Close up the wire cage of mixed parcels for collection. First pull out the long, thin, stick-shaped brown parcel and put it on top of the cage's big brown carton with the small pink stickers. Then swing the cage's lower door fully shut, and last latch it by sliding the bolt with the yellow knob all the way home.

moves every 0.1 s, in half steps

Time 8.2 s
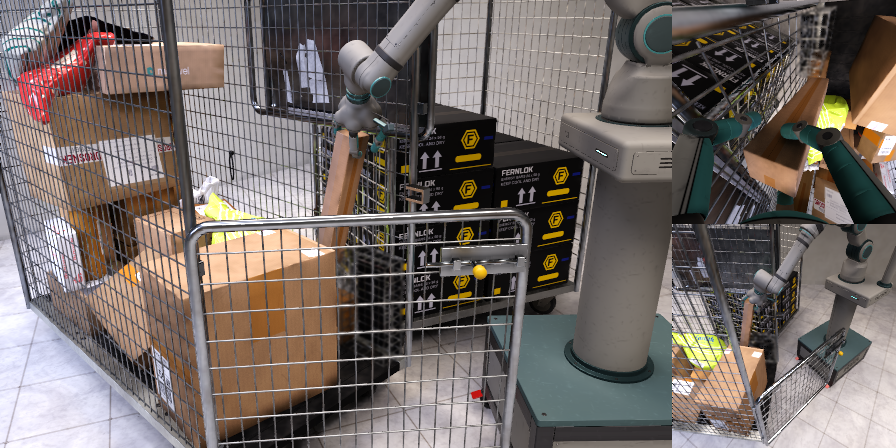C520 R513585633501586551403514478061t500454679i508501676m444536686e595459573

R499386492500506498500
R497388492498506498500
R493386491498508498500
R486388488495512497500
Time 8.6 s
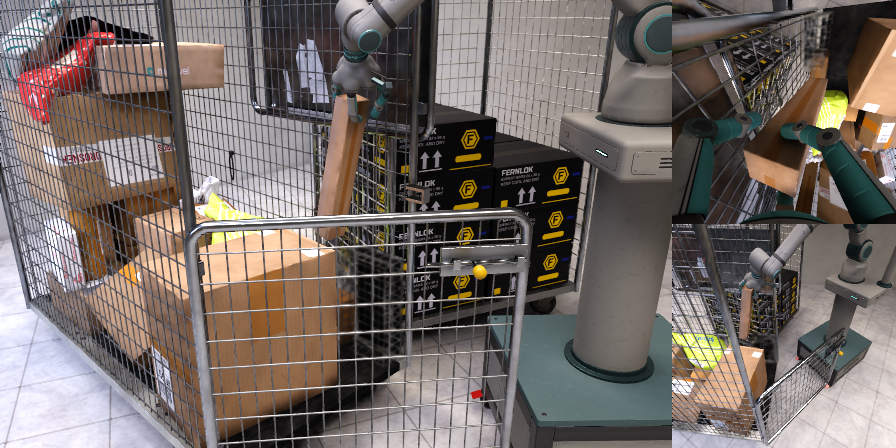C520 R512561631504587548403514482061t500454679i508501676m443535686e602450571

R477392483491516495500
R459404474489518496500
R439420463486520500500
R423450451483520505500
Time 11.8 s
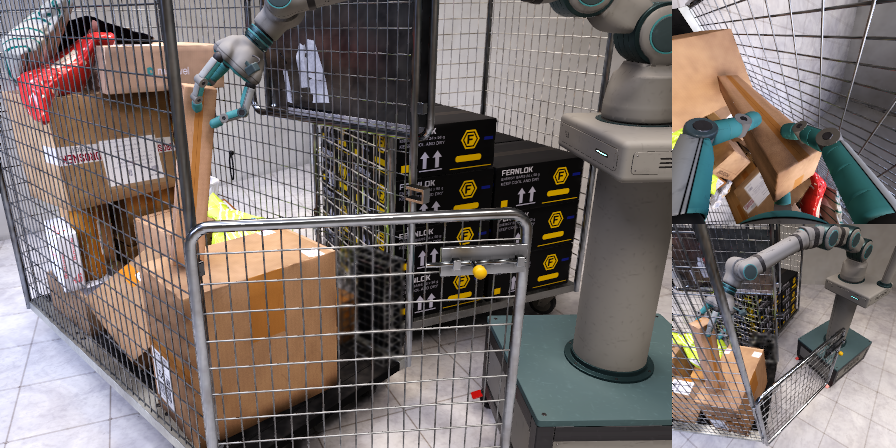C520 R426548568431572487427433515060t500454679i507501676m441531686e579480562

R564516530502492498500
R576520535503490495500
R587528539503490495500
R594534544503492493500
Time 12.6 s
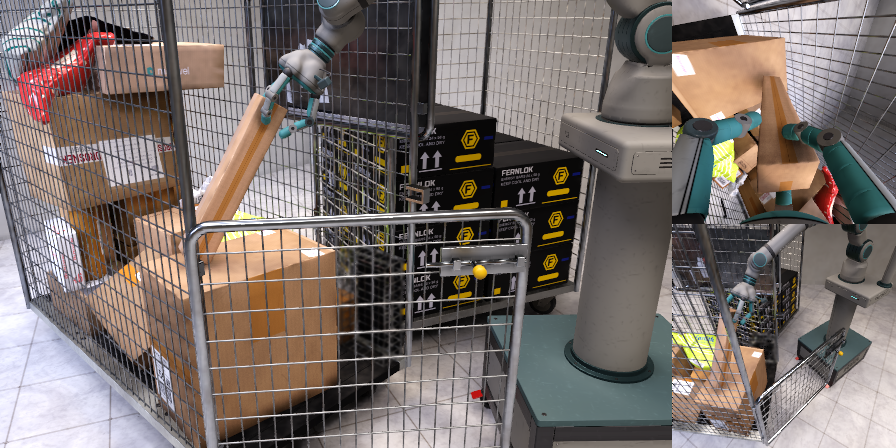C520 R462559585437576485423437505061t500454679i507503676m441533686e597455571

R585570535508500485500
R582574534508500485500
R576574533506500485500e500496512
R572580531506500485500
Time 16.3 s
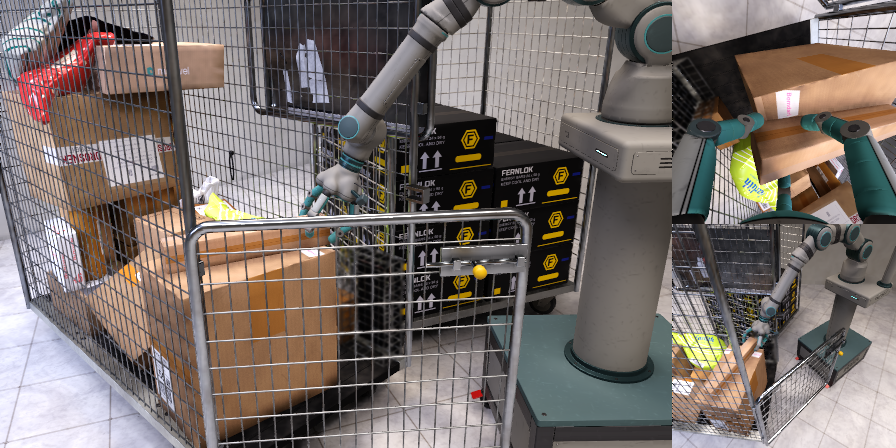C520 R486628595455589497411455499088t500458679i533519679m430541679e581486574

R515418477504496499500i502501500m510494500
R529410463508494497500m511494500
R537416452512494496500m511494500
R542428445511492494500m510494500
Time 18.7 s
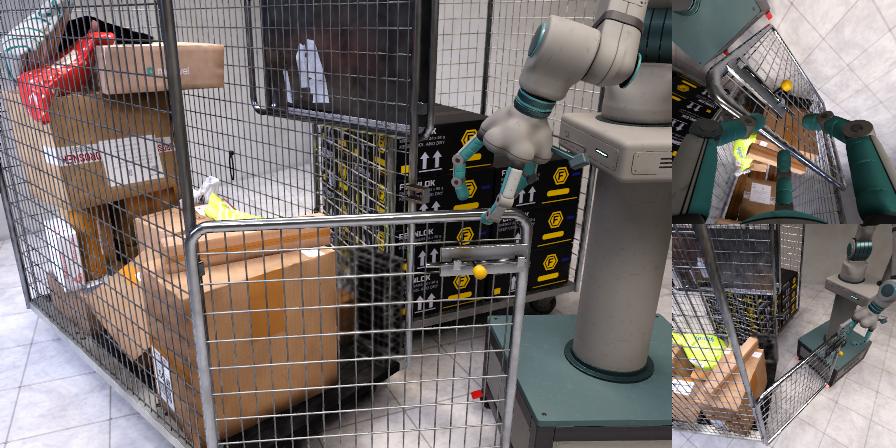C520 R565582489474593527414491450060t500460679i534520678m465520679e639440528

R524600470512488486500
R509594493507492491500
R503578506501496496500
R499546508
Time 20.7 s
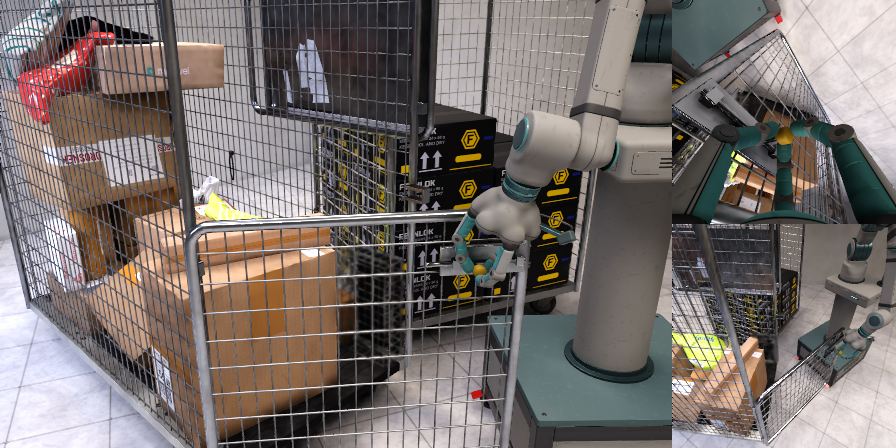C520 R565613494478593531417499444018t500482677i517510677m484509677e626459512

R500498551504490497500t500523486i470483478m528483478
R498496567504486497500i471483478m528484479
R493496586505482495500i471483479
R489496599505480495500t500522486m527484479
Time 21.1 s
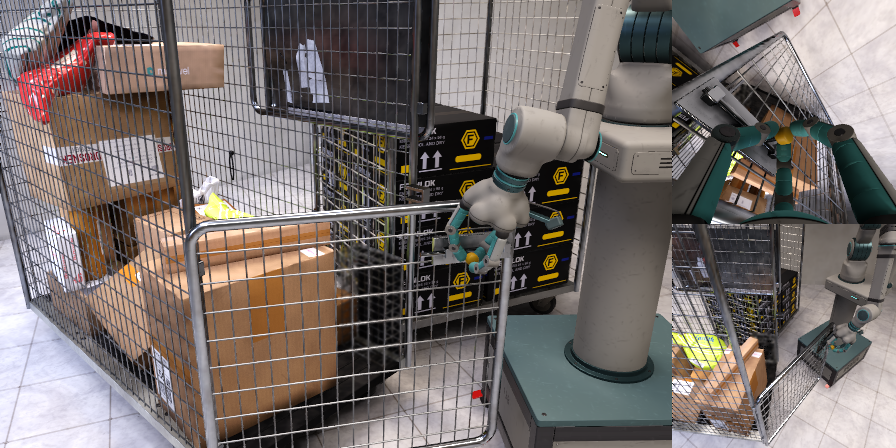C520 R564613510478592531424503435018t500481677i517510677m484509677e625455519

R482496604507478495500i472484479m527485480
R478498605508476497500e480482554
R474496603508476497500
R470496604510478496500t500525484i471484478m529485478
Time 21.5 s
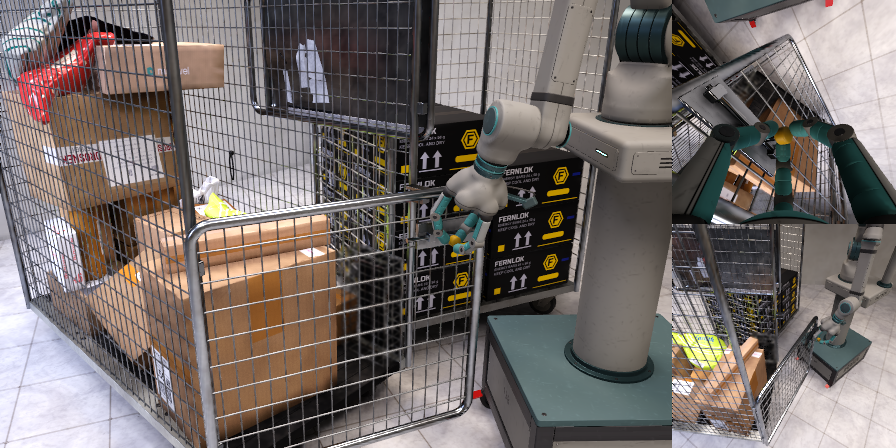C520 R559613534475592531437509423018t500481678i517509676m484508676e621452532

R466496603510478496500
R461496599510476496500
R457496598510476498500
R452496597510478498500
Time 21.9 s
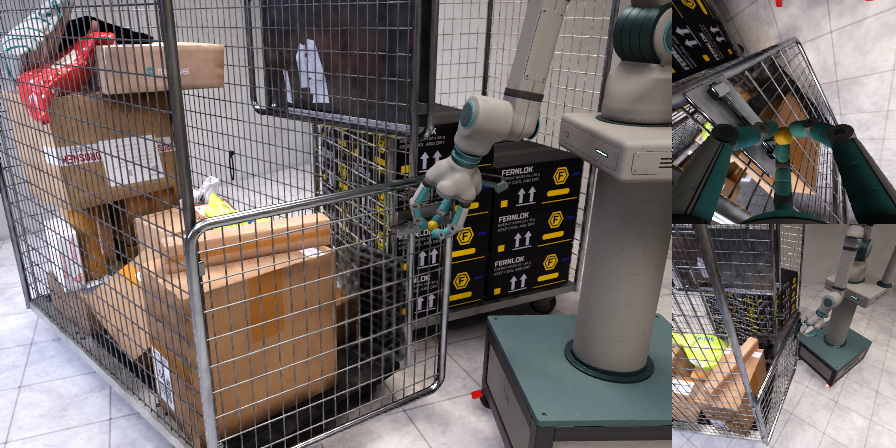C520 R550613556472591532452515414018t500480678i516509676m484507676e617452546

R451496589510480498500t500527483i472483479
R452496580510480498500
R458496565508482499500
R464496552508486499500
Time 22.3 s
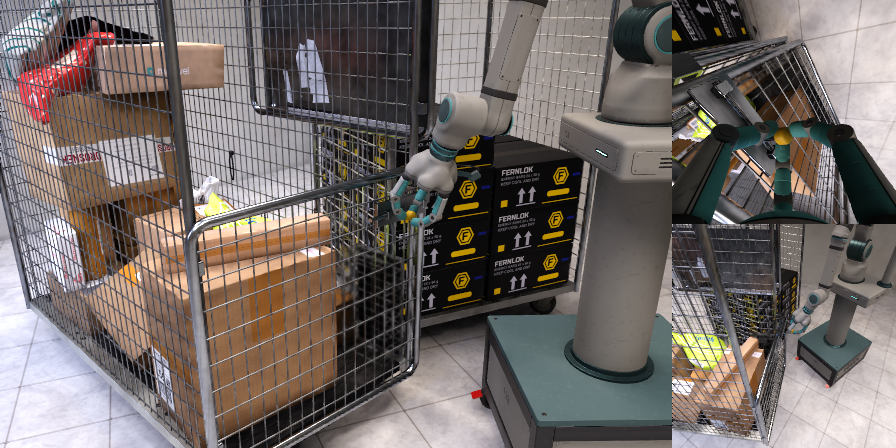C520 R541613573469589532465520409018t500480678i516509676m484507676e614455557

R472496539506490501500
R476496530506492501500
R481496523504494499500i473483480m530487478
R485496519504496499500
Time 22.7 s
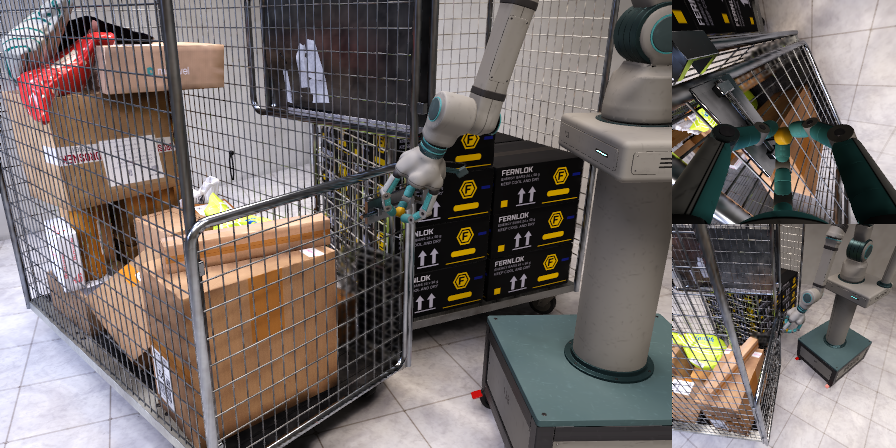C520 R536613579467589532470522407017t500481678i516509676m484507676e613456562

R490496512
hold
R493496505502500502500i472480479m529486479
hold
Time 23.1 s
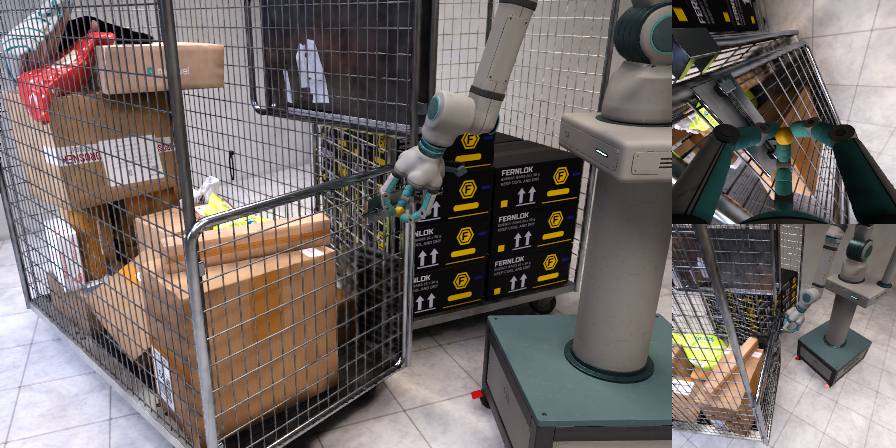C520 R536613579467589532471522407017t500482677i517510676m485508676e613456562

hold
R500496512
R507496519
R516498526i473478479
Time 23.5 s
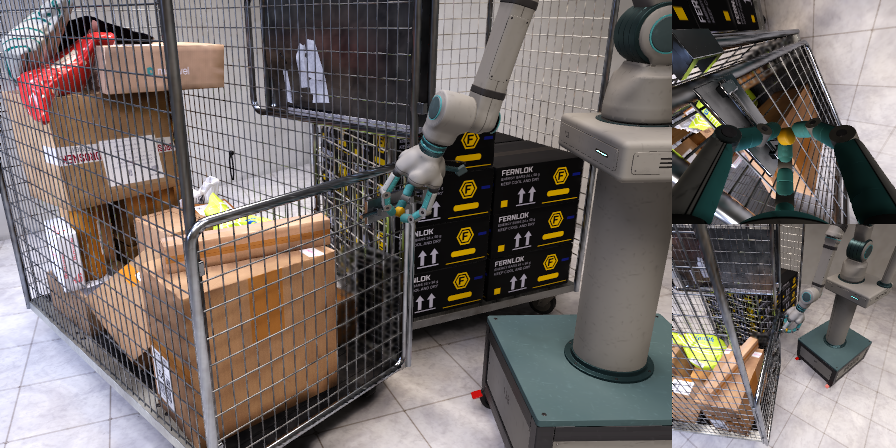C520 R536613581466589531472522407018t500485676i517514676m485511677e614456563

R526498534t500521486i470479477m529481477
R530500538
R530500538i470479478m528481478
R528498534
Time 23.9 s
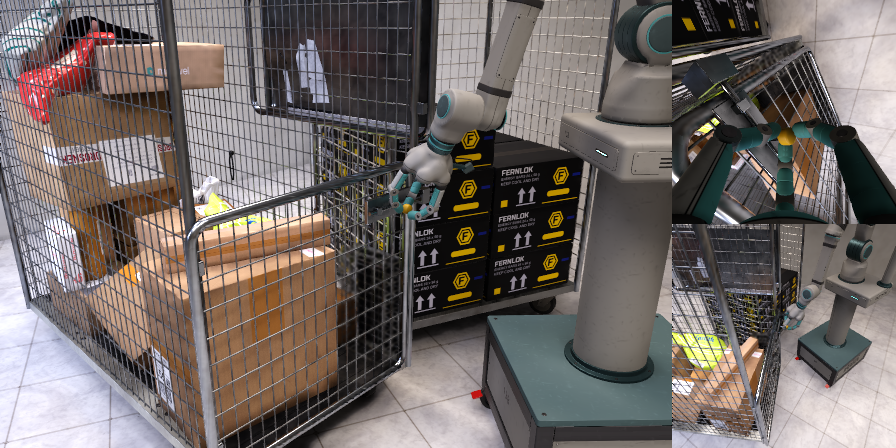C520 R542613586466589531472522407018t500485676i517514676m485511677e618456566

R525500532
R520500527
R516498524
R511500519
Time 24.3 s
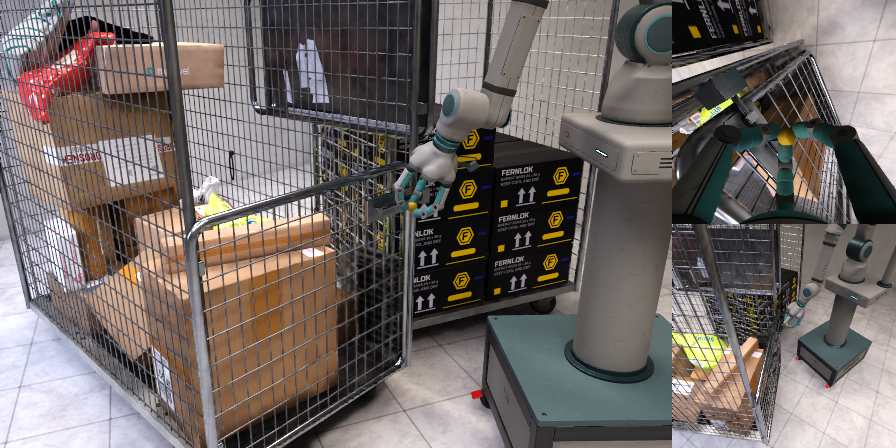C520 R545613589466589531472522407018t500485676i517514676m485511677e621455568

hold
hold
R505492505t500510494i484489491m515490490
R508482497t500499500i499500500m501500500
R517460491t500498500i501501500m499501500
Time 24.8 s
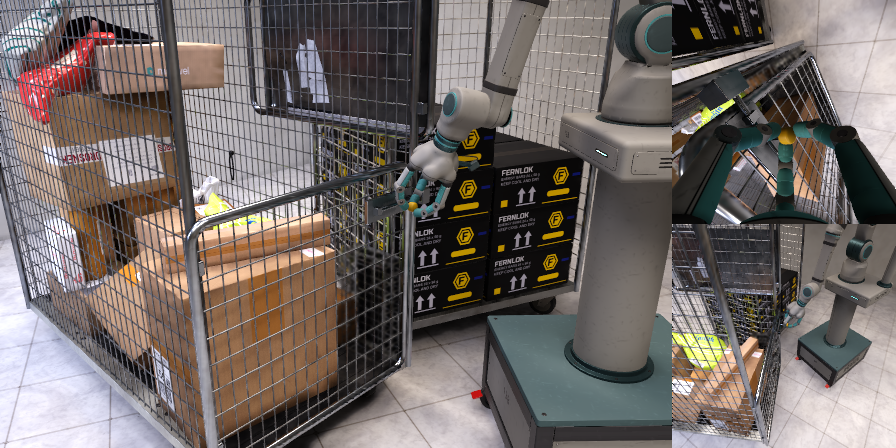C520 R545612589466589532471523407020t500485676i519516678m484512678e622454568

R528436483t500496500i502500498m497501499
R531432477t500487501i509503499m490505500
R528440475t500481502i514505501m485507501
R520466483t500484502i511503502m487506502
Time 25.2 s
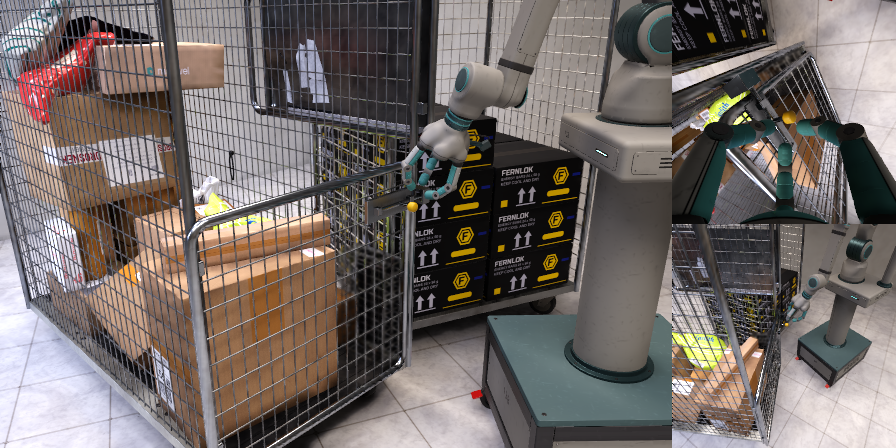C520 R550597585466588533471523407040t500472677i526518677m476516677e631443564

Rt500490501i507501501m491504501
R506502499t500496501i503500501
hold
R506496497t500493500i506503500m494503500
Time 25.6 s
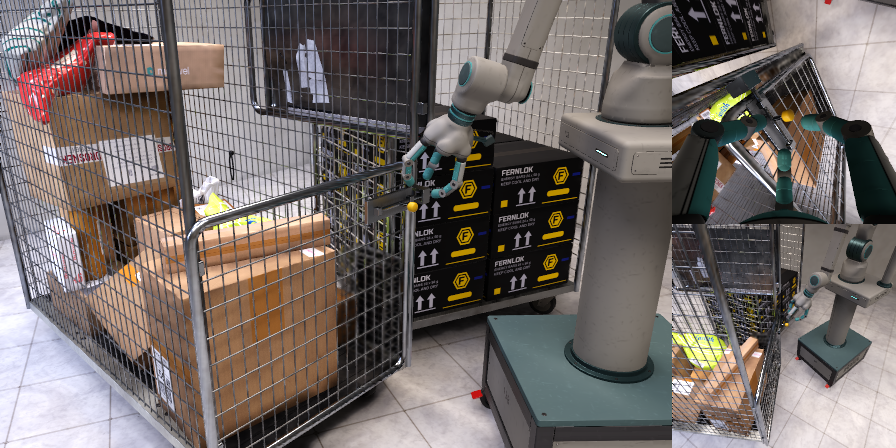C520 R552596584466588533471523407057t500462679i533519679m467520678e632441564

R527480481t500482500i516509500m484509500
R552460468t500471500i525514500m475514500
R563450462t500466500i531518500m469517500
R561454462t500465500i533519500m467519500
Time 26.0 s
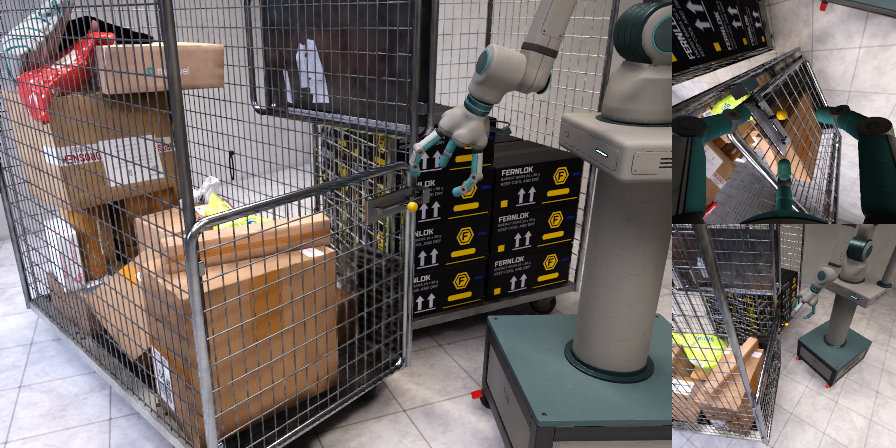C520 R561589578466588533471523407113t500432679i557533679m443533679e643435561

R539474478t500463500i533519500m467519500
R513492494t500474500i521512500m479512500
R502500500t500489500i513507499m487507499
Rt500495499
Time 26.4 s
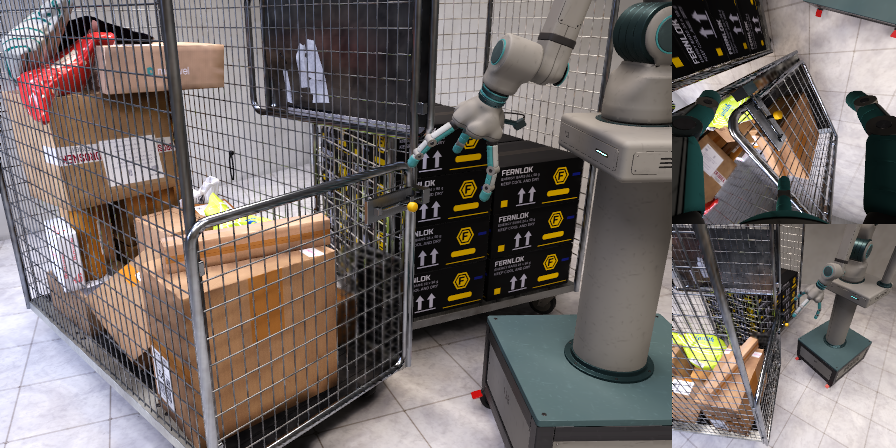C520 R566585575466588533471523407184t500396679i589552679m411552679e648432561

hold
Rt500499499
hold
Rt500501500
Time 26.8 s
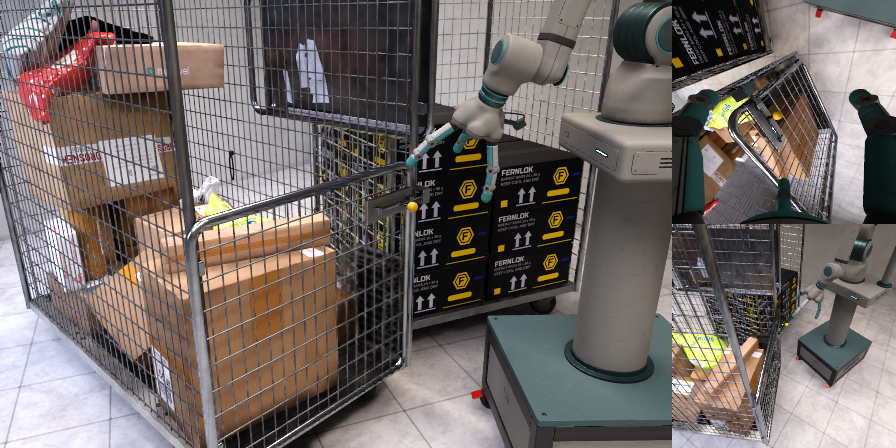C520 R566585575466588533471523407184t500394679i592553679m408553679e648432561

hold
hold
hold
hold
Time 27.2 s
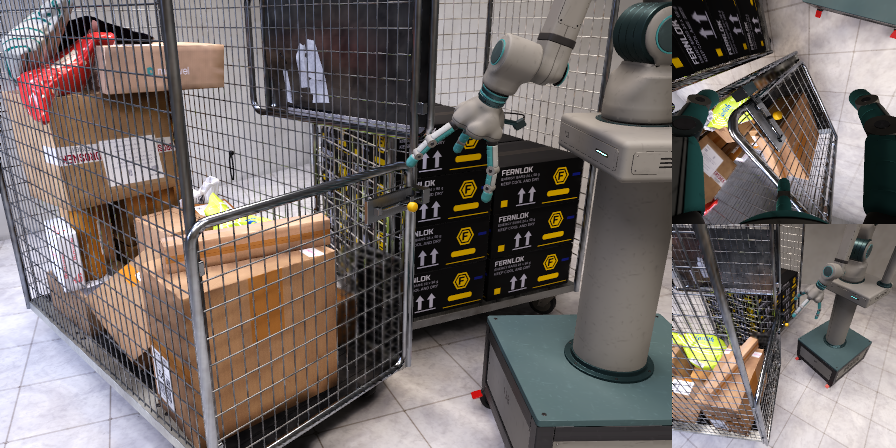C520 R566585575467588533471523407184t500394679i592553679m408553679e648432561

hold
hold
hold
hold
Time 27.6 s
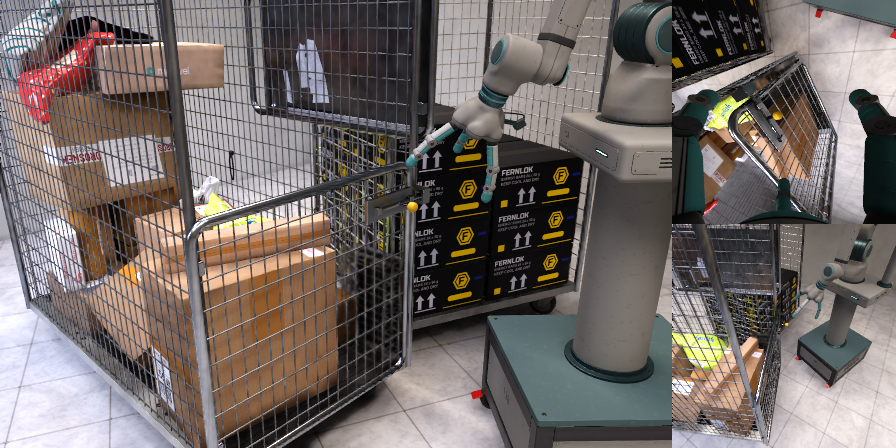C520 R566585575467588533471523407184t500394679i592553679m408553679e648432561

done
